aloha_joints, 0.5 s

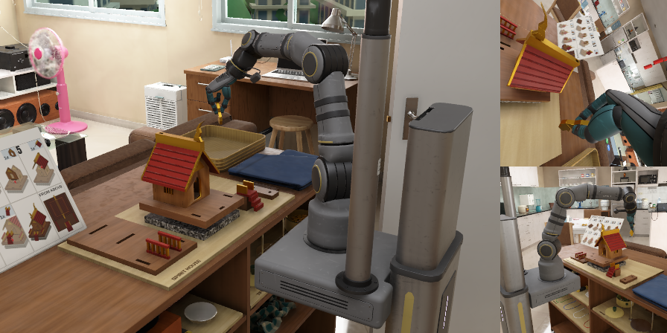R joints 46 14 18 83 28 62 -82, 504 -166 278, 12 -18 -98, 77 64 -2, 0, tips 12 30 104, 15 45 106, 5 37 55. Torso joints 539. Base. Camera -419 1183 728, 48 -80 -36, -86 -52 0
[0.808, 0.244, 0.320, 1.448, 0.494, 1.084, -1.428, 0.00, 0.012, 0.030, 0.104, 0.015, 0.045, 0.106, 0.005, 0.037, 0.055, 0.539, 0.000, 0.000, 0.000]

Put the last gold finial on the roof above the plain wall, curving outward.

[0.632, 0.467, 0.422, 1.026, 0.399, 1.402, -1.510, 0.00, 0.014, 0.040, 0.101, 0.016, 0.032, 0.101, 0.005, 0.037, 0.055, 0.539, 0.000, 0.000, 0.000]
